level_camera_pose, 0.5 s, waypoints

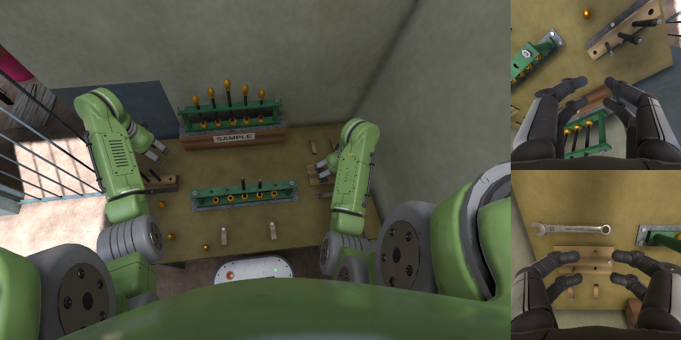R 274 768 346, 0 100 -1, -99 0 -14, 41, tips 19 -28 131, 18 29 131, -18 28 131, -18 -28 131. L -325 663 380, 8 99 13, -86 1 50, 24, tips 18 20 147, 18 -20 147, -18 -20 147, -18 20 147. Base. Camera 886, 0 90 43, 100 0 0
R569692337500600499401500486041t500500500i500500500m500500500r500500500 L419666345508599513414501550024t500500500i500500500m500500500r500500500 B500500500

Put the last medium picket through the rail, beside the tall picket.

R568692337500600499401500486041 L399670342507599513412500548024
